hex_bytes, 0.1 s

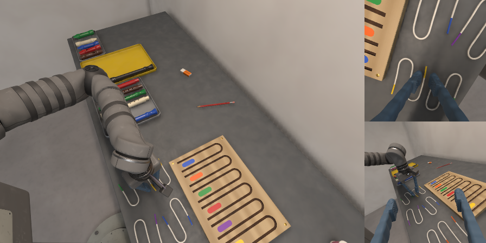R 3 462 -115, -8 27 96, 99 14 4, 124. L -120 635 170, 0 100 0, -76 0 -65, 16. Camera 667, -2 83 55, 100 2 0

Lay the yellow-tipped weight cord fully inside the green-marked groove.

80080080080080080000080180083A800800800DFB
